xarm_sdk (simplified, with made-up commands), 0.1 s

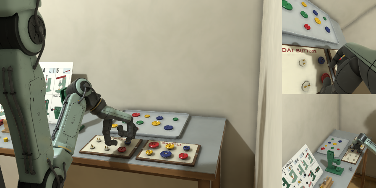R 432 44 35, -9 -20 -98, 90 -43 1, 19, tips 22 29 129, 23 82 131, 8 53 79, -13 51 70. Base. Camera -280 -696 568, 71 63 -32, 64 -76 -7
arm.set_servo_cartesian([432.3, 44.0, 35.4, 179.6, 12.6, 64.7])
arm.set_gripper_position(140)
arm.move_thumb(22.1, 29.4, 129.0)
arm.move_index(22.7, 82.1, 131.0)
arm.move_middle(8.1, 52.8, 79.2)
arm.move_ring(-13.3, 50.6, 69.6)
base.move(0.0, 0.0, 0.0)

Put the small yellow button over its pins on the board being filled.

arm.set_servo_cartesian([464.1, 57.6, 39.3, 179.7, 11.4, 63.0])
arm.set_gripper_position(139)
arm.move_thumb(22.2, 29.2, 129.0)
arm.move_index(22.1, 83.4, 130.9)
arm.move_middle(8.1, 51.8, 87.2)
arm.move_ring(-13.3, 48.6, 77.7)
base.move(0.1, 0.0, 0.0)
